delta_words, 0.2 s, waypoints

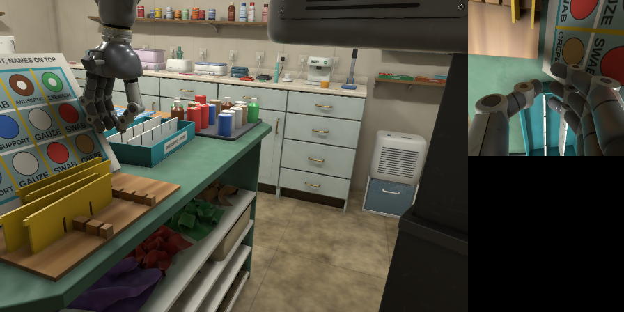R -264 186 738, -10 99 4, -95 -10 30, 9, tips 0 -17 176, 30 15 178, 0 15 178, -30 15 178. Base. Camera 1109, 2 33 95, 100 -5 0

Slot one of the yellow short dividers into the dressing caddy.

R left 12 down 1 near 51 cw 1 close 1t500500500i500500500m500500500r500500500 B500500500
